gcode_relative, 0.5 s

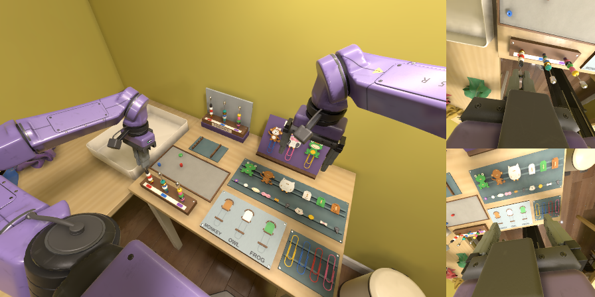R 488 39 287, 0 0 -100, 0 -100 0, 94. L 323 489 138, -21 -1 -98, 2 -100 0, 11. Base. Camera 117 42 653, 57 36 -74, 53 -85 0

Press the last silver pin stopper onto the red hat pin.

T2 G91 G1 X1.1 Y0.0 Z-0.4 A-0.1 B0.0 C0.0 S25.6
